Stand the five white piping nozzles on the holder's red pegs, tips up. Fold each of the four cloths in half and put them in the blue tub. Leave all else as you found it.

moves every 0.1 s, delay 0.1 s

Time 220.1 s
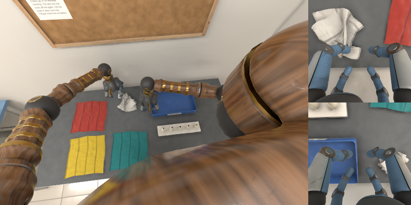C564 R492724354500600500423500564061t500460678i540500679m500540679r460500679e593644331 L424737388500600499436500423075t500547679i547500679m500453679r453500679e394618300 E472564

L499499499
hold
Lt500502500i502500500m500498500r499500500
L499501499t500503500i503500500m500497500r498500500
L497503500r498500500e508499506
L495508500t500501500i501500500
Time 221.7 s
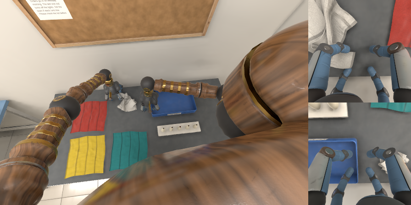C564 R492724354500600500423500564061t500460678i540500679m500540679r460500679e594644331 L418753391500600500436500423080t500550679i550500679m500450679r451500679e411624303 E472564

hold
hold
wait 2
L500498497
L500497496
hold
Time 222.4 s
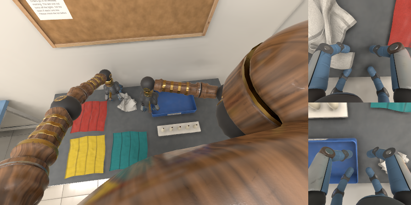C564 R492724354500600500423500564061t500460678i540500679m500540679r460500679e594644331 L418754391500600500436500423080t500550679i550500679m500450679r451500679e412625303 E472564

hold
hold
L501498498i499500500m500502500r502500500
L502498499t500495499i492500498m500508498r508500498
L502498499t500498500i497500500m500503500r503500500
L502498499t500496500i495500500m500505500r505500500
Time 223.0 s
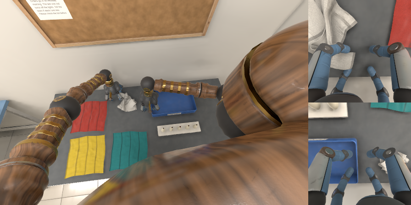C564 R492724354500600500423500564061t500460678i540500679m500540679r460500679e594644331 L419753391500600500436500423077t500549679i548500679m500452679r453500679e411625303 E472564

L502498499t500496501i497500501m500503501
L502498499i495500500m500505500r505500500
L502498499t500495500i495500500m500505500r504500500
L502498499t500497499i496500499m500504499r504500499
L503498499t500490496i487500495m500513495r513500495
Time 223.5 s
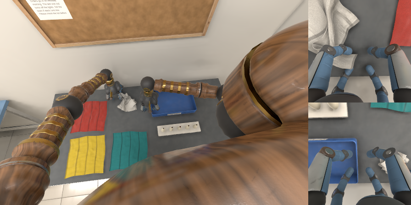C564 R492724354500600500423500564061t500460678i540500679m500540679r460500679e594644331 L420753392500600500436500423064t500542679i541500679m500459679r459500679e413625304 E472564

L503498499t500495500i496500500m500504500r504500500
L502498498t500498501i498500501m500502501r502500501
L501498498t500500502i501500503m500499503r499500503
L501498498t500497501i497500501m500503501r503500501
L502498499t500496500i496500500m500504500r504500500
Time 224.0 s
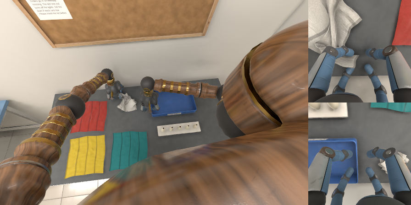C564 R492724354500600500423500564061t500460678i540500679m500540679r460500679e594644331 L421753392500600500436500423052t500536679i535500679m500465679r465500679e416625305 E472564

L503498499t500495500i495500500m500505500r505500500
L503498498t500495500i495500500m500505500r505500500
L502498498t500495500i495500500m500505500r505500500
L502498498t500495500i495500500m500505500r505500500
L502497498t500495500i495500500m500505500r505500500
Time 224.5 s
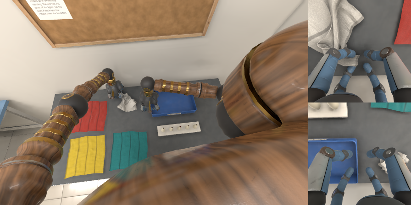C564 R492724354500600500423500564061t500460678i540500679m500540679r460500679e594644331 L422754393500600500436500423038t500529679i529500679m500471679r472500679e419624306 E472564

L502497498t500495500i495500500m500505500r505500500
L502497499t500495500i494500500m500506500r506500500
L502498499t500497499i496500498m500504498r504500498
L502498498t500491495i487500493m500513493r513500493
L503497497t500496500i496500500m500504500r504500500
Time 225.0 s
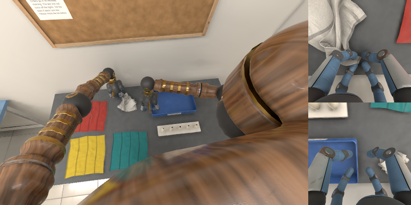C564 R492724354500600500423500564061t500460678i540500679m500540679r460500679e594644331 L424754394500600500436500423023t500522679i521500679m500479679r479500679e423624307 E472564

L501497497t500496498i493500497m500507497r506500497
Lt500492495i486500492m500513492r513500492
Lt500502502i503500502m500497502r497500502
Lt500498500i495499498m501505498r504500499
Lt500491495i485498491m502515491r514500492
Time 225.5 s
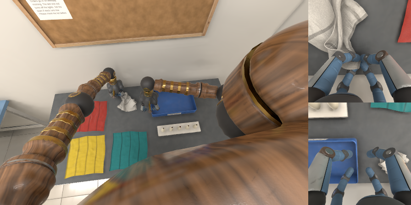C564 R492724354500600500423500564061t500460678i540500679m500540679r460500679e594644331 L424754395500600500436500423008t500514675i513502675m498487675r488500674e425624307 E472564

Lt500484490i477499485m501524485r523500485
Lr519500487
hold
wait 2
L500494495
L500491494
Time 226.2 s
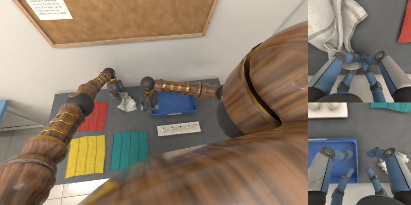C564 R492724354500600500423500564061t500460678i540500679m500540679r460500679e594644331 L424754395500600500436500423005t500512675i511503675m498488675r490500674e425624307 E472564

L499486493
L500482492e469493496
L500481491e471491496
L500481491
L500481492499499499500
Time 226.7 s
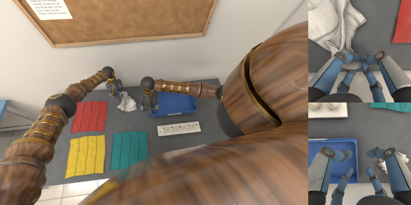C564 R492724354500600500423500564061t500460678i540500679m500540679r460500679e594644331 L425747392499600501436500423005t500512675i511503675m498488675r490500674e406621304 E472564

L501482492
L501485494500500499500
L499488495
L499493496
hold
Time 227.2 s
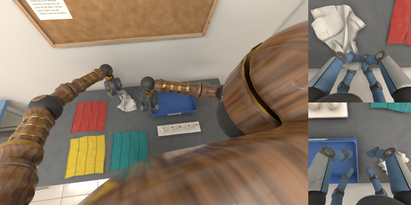C564 R492724354500600500423500564061t500460678i540500679m500540679r460500679e594644331 L425738389500600500436500423005t500512675i511503675m498488675r490500674e396618301 E472564

hold
hold
hold
hold
L500500499
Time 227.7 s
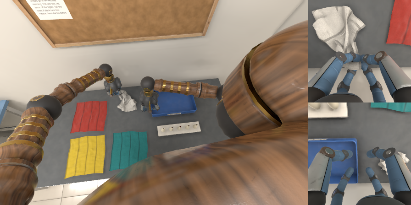C564 R492724354500600500423500564061t500460678i540500679m500540679r460500679e594644331 L425738389500600500436500423005t500512675i511503675m498488675r490500674e395618301 E472564

hold
hold
hold
L500496498
L499493497
L499489495
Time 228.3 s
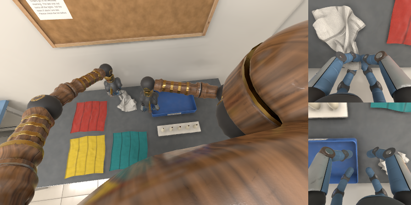C564 R492724354500600500423500564061t500460678i540500679m500540679r460500679e594644331 L425738389500600500436500423005t500512675i511503675m498488675r490500674e395618301 E472564

L500486493
L499481492e487491499
L499477492
L499472491
L500469489
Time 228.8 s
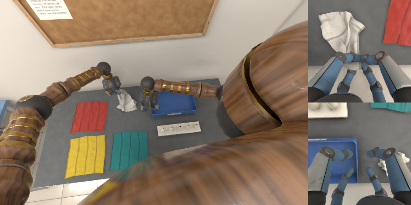C564 R492724354500600500423500564061t500460678i540500679m500540679r460500679e594644331 L425729386500600501436500423005t500512675i511503675m498488675r490500674e387614299 E472564

L499466488e481485495
L499465486e481484495
L499465485e481484494
L499466484e482486494
L498466484e483486494
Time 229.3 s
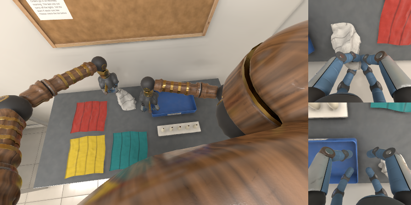C564 R493724354500600500423500564061t500460678i540500679m500540679r460500679e594644331 L425712380500600501436501423005t500512675i511503675m498488675r490500674e375607294 E472564

L498466483e484486493
L498466483e485486493
L498467482e485486492
L498467481e485486492
L497468480e485485491
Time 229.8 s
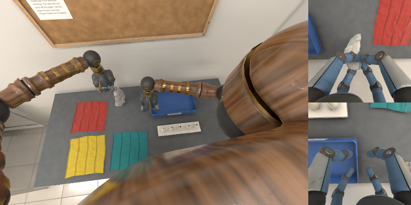C564 R493724354500600500423500564061t500460678i540500679m500540679r460500679e594644331 L424694372500600501436501423005t500512675i511503675m498488675r490500674e364598289 E472564

L497470480499500500500
L497472481
L497475483
L498478485
L499483488
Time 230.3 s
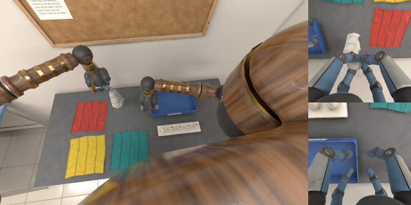C564 R493724354500600500423500564061t500460678i540500679m500540679r460500679e594644331 L422678362500600501436501423005t500512675i511503675m498488675r490500674e356591283 E472564

L499486490
L499490493
L500493495
hold
L500499498
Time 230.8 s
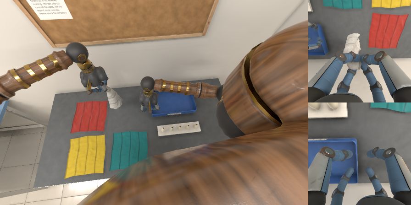C564 R493724354500600500423500564061t500460678i540500679m500540679r460500679e594644331 L422671358500600500436500423005t500512675i511503675m498488675r490500674e353589280 E472564

hold
hold
hold
hold
hold
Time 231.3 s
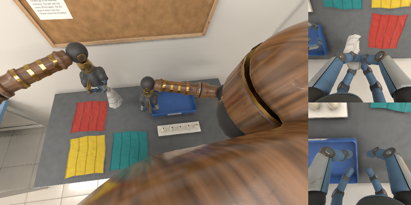C564 R493724354500600500423500564061t500460678i540500679m500540679r460500679e594644331 L422671357500600500436500423005t500512675i511503675m498488675r490500674e353588280 E472564

hold
hold
hold
hold
hold
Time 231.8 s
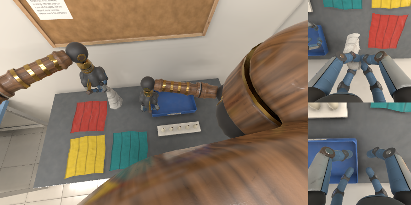C564 R493724354500600500423500564061t500460678i540500679m500540679r460500679e594644331 L422671357500600500436500423005t500512675i511503675m498488675r490500674e353589280 E472564

hold
hold
hold
hold
hold
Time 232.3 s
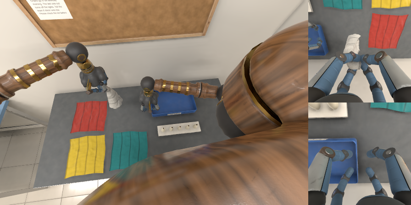C564 R493724354500600500423500564061t500460678i540500679m500540679r460500679e594644331 L422671357500600500436500423005t500512675i511503675m498488675r490500674e353589280 E472564

hold
hold
hold
hold
hold
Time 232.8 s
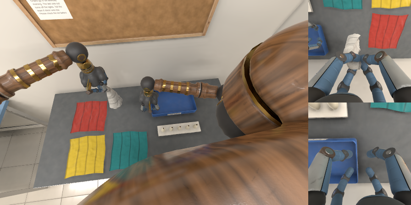C564 R493724354500600500423500564061t500460678i540500679m500540679r460500679e594644331 L422671357500600500436500423005t500512675i511503675m498488675r490500674e353589280 E472564

hold
hold
hold
hold
hold
hold
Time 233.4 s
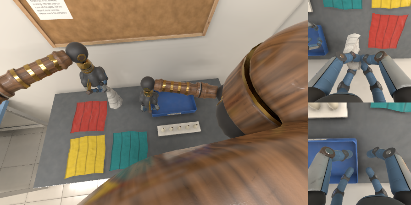C564 R493724354500600500423500564061t500460678i540500679m500540679r460500679e594644331 L422671357500600500436500423005t500512675i511503675m498488675r490500674e353589280 E472564

hold
hold
hold
hold
hold
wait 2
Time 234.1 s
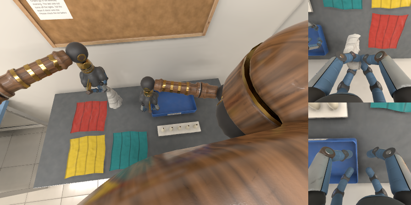C564 R493724354500600500423500564061t500460678i540500679m500540679r460500679e594644331 L422671357500600500436500423005t500512675i511503675m498488675r490500674e353589280 E472564

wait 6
L500499498500499500500
L501499497500497500500
L502500496500494500500e501501501
L502501495500492500500e500501500
L502501493500489500500
L503501492500487500500
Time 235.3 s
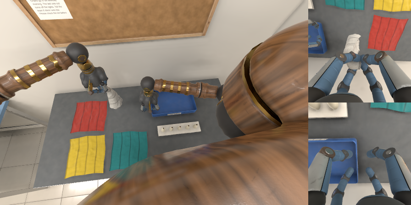C564 R493724354500600500423500564061t500460678i540500679m500540679r460500679e594644331 L422672356500600500443500418005t500512675i511503675m498488675r490500674e353589280 E472564

L504501492500485500500
L503501491500484500500
L503501491500483500500
L504502491500483500500e501507497
L504502491500484500500e501506498
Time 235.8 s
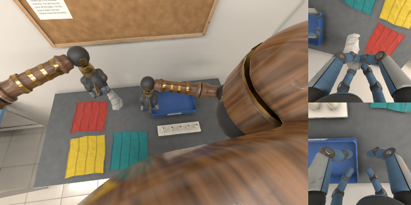C564 R493724354500600500423500564061t500460678i540500679m500540679r460500679e594644331 L424672353500600500469500405005t500512675i511503675m498488675r490500674e353593277 E472564

L504502491500484500500e501507497
L504502491500484500500
L504502491500483500500
L504502491500483500500
L504501491500484500500
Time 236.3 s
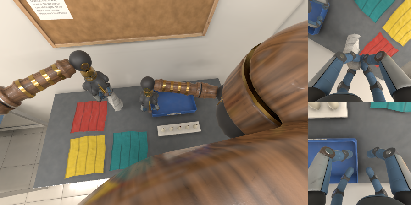C564 R493724354500600500423500564061t500460678i540500679m500540679r460500679e594644331 L426674348500600500500500400005t500512675i511503675m498488675r490500674e353598275 E472564

L504502490500484500500
L503502491500483500500
L503502491500483500500e502508497
L504502491500484500500e502507498
L504501491500484500500
